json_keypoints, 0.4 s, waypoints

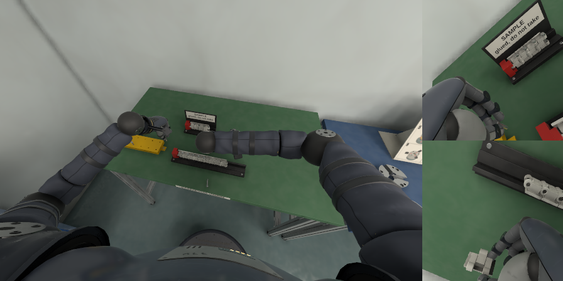R 555 -36 119, 89 -43 -17, -16 5 -99, 12, tips 15 26 124, 15 62 126, 7 44 67, -10 41 60, -21 40 54. L 516 260 114, 2 3 -100, -99 12 -2, 0, tips 15 -40 125, 24 -57 126, 6 -53 126, -10 -41 61, -21 -40 55. Base. Head 7 54. Camera 123 9 651, 59 7 -81, 12 -99 0
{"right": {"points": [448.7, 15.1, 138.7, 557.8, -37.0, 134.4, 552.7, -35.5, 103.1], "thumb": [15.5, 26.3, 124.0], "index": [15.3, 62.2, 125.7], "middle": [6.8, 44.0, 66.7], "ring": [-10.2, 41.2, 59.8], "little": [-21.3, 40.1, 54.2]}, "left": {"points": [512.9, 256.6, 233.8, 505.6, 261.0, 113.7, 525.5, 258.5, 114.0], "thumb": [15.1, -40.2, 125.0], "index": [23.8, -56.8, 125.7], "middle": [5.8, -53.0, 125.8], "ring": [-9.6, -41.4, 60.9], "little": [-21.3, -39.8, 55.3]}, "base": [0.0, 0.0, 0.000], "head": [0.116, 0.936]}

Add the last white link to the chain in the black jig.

{"right": {"points": [424.6, 13.0, 131.6, 531.0, -43.2, 126.4, 532.9, -34.3, 108.5], "thumb": [16.4, 38.6, 121.3], "index": [17.2, 50.3, 121.7], "middle": [6.8, 45.3, 63.8], "ring": [-10.1, 42.9, 56.5], "little": [-21.6, 42.0, 51.1]}, "left": {"points": [498.0, 195.0, 234.5, 490.8, 198.3, 114.3, 510.7, 195.9, 114.7], "thumb": [16.0, -44.7, 123.8], "index": [23.0, -53.4, 124.7], "middle": [5.7, -51.9, 125.4], "ring": [-9.6, -41.6, 60.9], "little": [-20.9, -39.8, 55.3]}}
